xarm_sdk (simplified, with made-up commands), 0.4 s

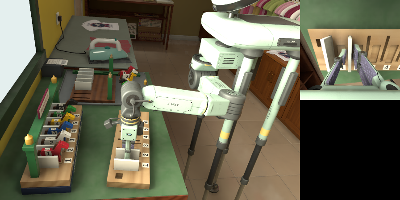R 635 359 895, 0 0 -100, -20 -98 0, 20. Base. Camera 756 1027 1524, -23 -83 -50, -97 20 10
arm.set_servo_cartesian([635.1, 359.2, 895.1, 179.8, 0.1, -11.3])
arm.set_gripper_position(139)
base.move(0.0, 0.0, 0.0)

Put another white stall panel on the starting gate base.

arm.set_servo_cartesian([634.9, 358.8, 904.9, 179.9, 0.1, -11.3])
base.move(-0.1, 0.0, 0.0)
